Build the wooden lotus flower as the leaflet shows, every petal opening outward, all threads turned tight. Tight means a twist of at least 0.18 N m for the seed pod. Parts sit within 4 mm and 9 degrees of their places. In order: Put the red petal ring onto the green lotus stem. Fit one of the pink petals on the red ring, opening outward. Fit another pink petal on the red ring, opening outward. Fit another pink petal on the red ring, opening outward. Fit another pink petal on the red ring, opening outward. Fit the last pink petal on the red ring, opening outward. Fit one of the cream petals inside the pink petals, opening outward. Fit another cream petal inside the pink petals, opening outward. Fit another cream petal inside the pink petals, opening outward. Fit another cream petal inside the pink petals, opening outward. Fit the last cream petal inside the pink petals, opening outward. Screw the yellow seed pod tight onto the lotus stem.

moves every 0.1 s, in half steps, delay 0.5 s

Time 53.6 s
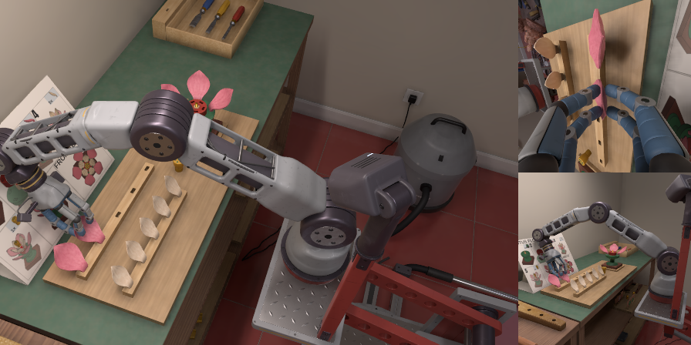C551 R416767416554582481422557527004t519487647i518507648m482508647r482488647e470679420

R501460504500498502500r500520491
R506454511500492500500
R533454532500468500500
R558462556500442500500
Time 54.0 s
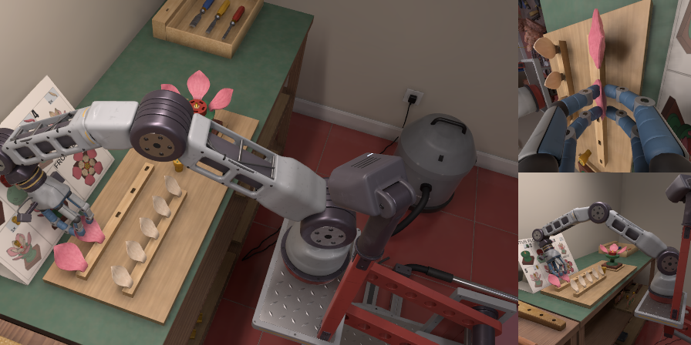C551 R417767416554582481423557527001t518489646i518506646m482506646r482490646e470678420

R581462574500422500500
R589462583500414500500
R594460586500412500500
R594462588500412500500
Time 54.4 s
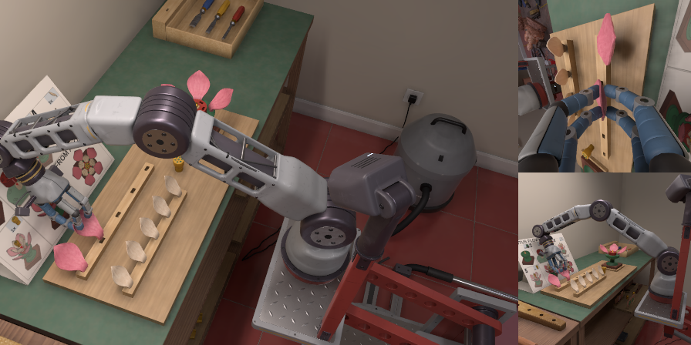C551 R417759417554582484421557524000t518490646i518506646m482507646r482491646e473674420

R594464588502410500500
R596462588502410500500
R596462588500410500500
R597462589500410500500
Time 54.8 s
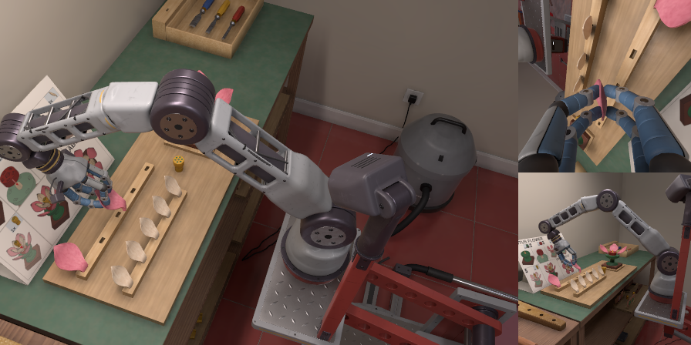C551 R433751433555583512420556480000t518489646i518506646m482507646r482491646e487657418

R597462589500410500500
R598462589502412500500
R598462589502412500500
R596464586502414498500
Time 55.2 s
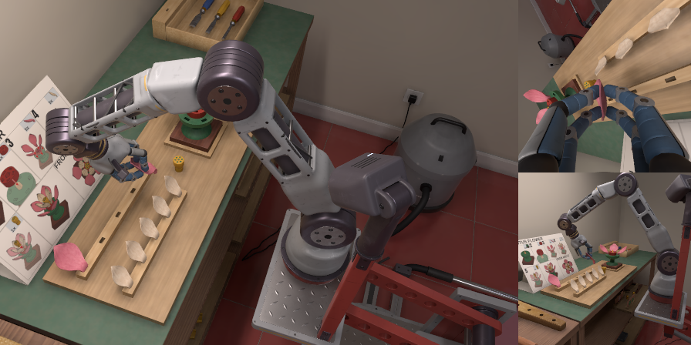C551 R452744451538583541445556438000t518489646i518506646m482507646r482491646e512639417

R581474574500426498500
R564486559500442500500
R553494551500452500500
R547506544502456500500
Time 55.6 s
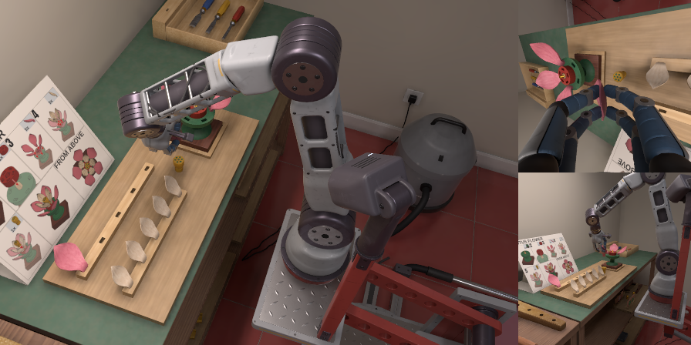C551 R470736470507583555491555417000t518489646i518505646m482507646r482491646e545628416

R540524541502462500500
R530538529502474500500
R515542515502486500500
R505530503
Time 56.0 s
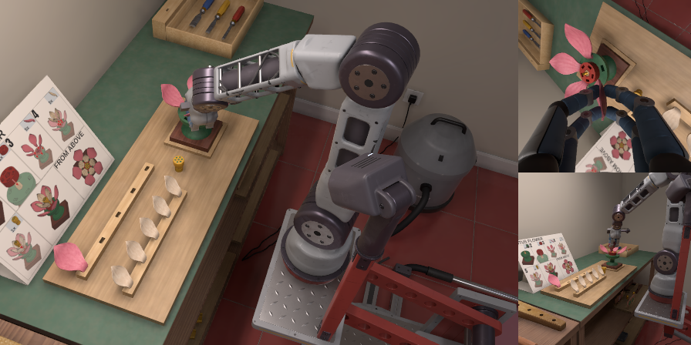C551 R484732484481584551531555422000t518489646i518505646m482507646r482491646e564627409

R502514500
hold
R500500500
hold
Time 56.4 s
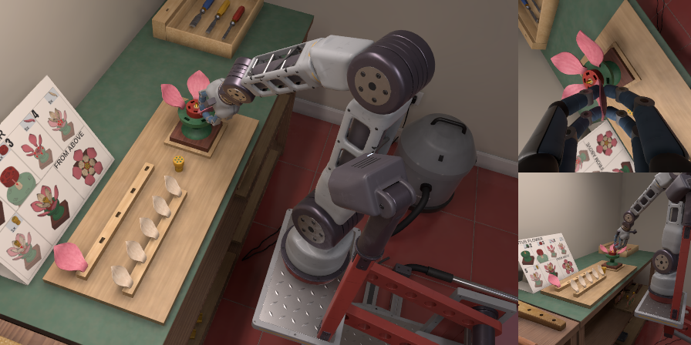C551 R491737491470583546547555431000t518489646i518505646m482507646r482491646e563627409

hold
hold
hold
hold
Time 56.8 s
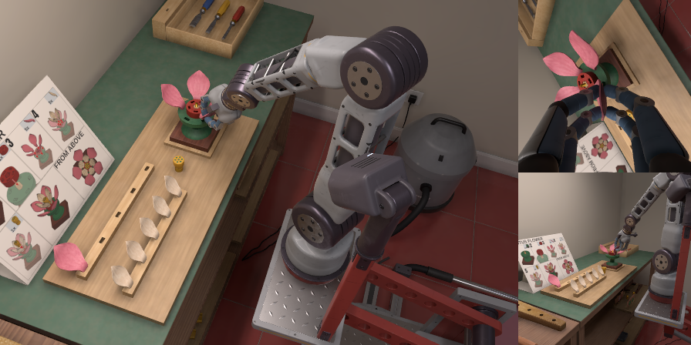C551 R491740491469583546548556432000t518489646i518505646m482507646r482491646e562627410

R500502500
R502506500498502502500
R502510500499506504500i499481491r499519491
R502512500i499481491r499519491
R500512500i499481491r499519491
R500510500i499481490m499483491
R500510500
R500512500
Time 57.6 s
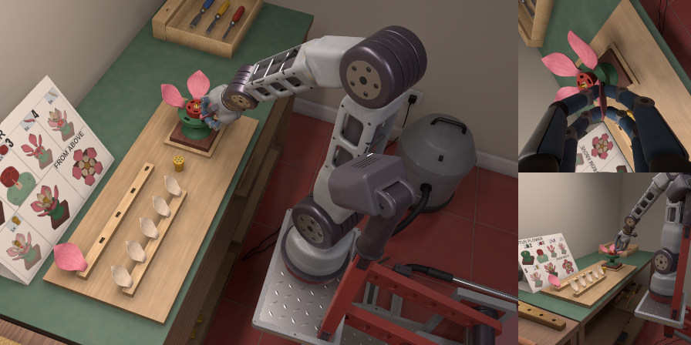C551 R492741491469583546546556431000t518489646i518505646m482507646r482491646e562627410

R500512500
R500512500
R500510500
R500508500
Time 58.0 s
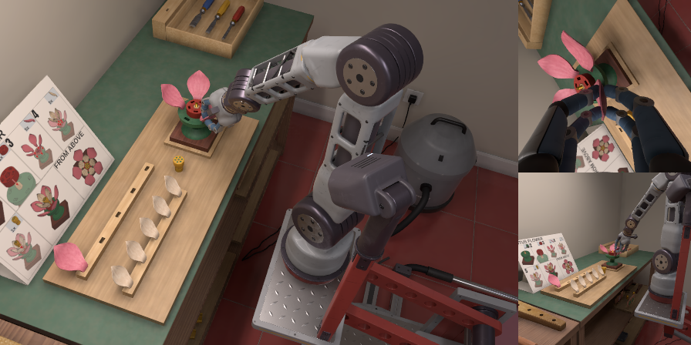C551 R492743491469583547545556431000t518489646i518505646m482507646r482491646e560627412

R500502498498500502500
hold
R500500500
Rt500513494i499483491m499485492r499518492
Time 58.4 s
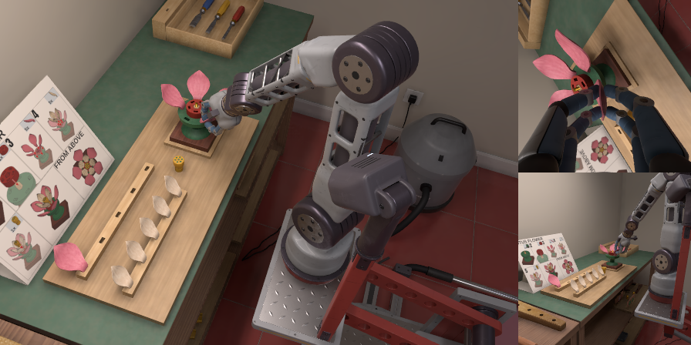C551 R492746491469583547545556431000t518489646i518505646m482507646r482491646e559627413

Rt500506498i500492497m500493497r500508497
Rt500499500i500500501m500500501r500500501
Ri500501500m500501500r500499500
hold
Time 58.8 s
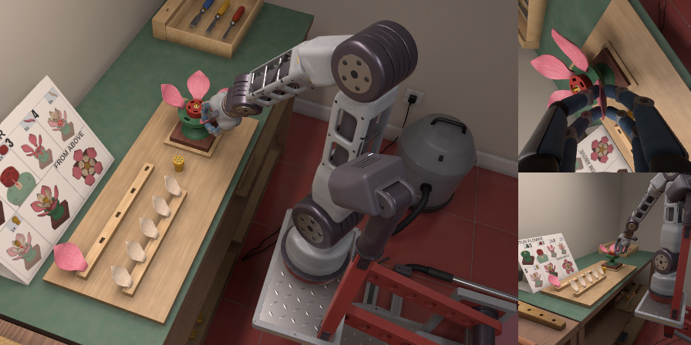C551 R492746491468583546545556430000t518489646i518505646m482507646r482491646e559627413

Rt500499500i500500499m500500499r500499499
Rt500498499i500501499m500501499r500498499
Rt500494500i500506500m500506500r500495500
Ri500510500m500508500r500495500
Rt500497500i500508500
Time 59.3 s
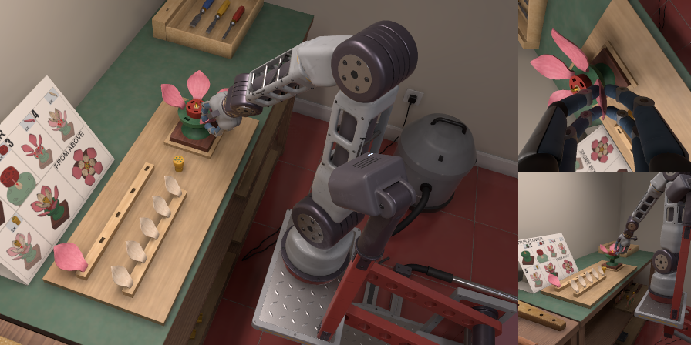C551 R492746491468583546545556430003t518488646i518507647m482509647r482489647e559627413

Rt500501500
R505488495
R512472486
R512450475502504500500
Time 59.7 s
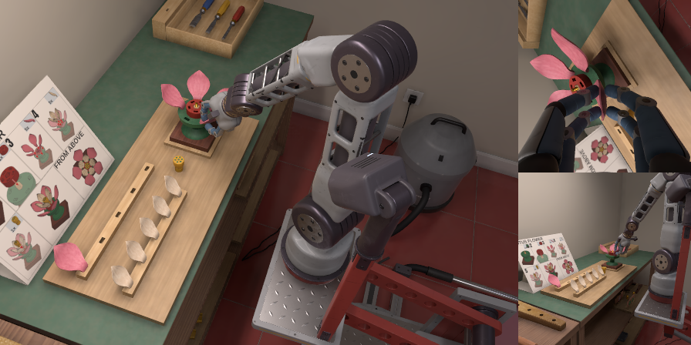C551 R492746491468583546545556430010t518484646i518510647m482511646r482486646e559627413

R506438468500506498500
R493450465500514498500
R477476464498522500500
R463498464500528500500
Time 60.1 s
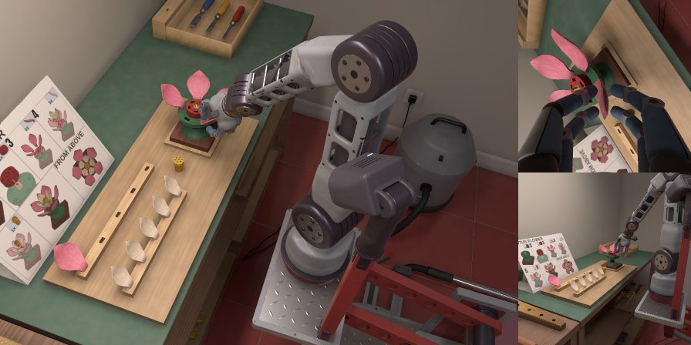C551 R492744490468583546545556430017t518483646i518516646m482517646r482483646e561627411

R461502465500528500500
R461502465500528500500
R451502456500536500500
R431508438500552500500
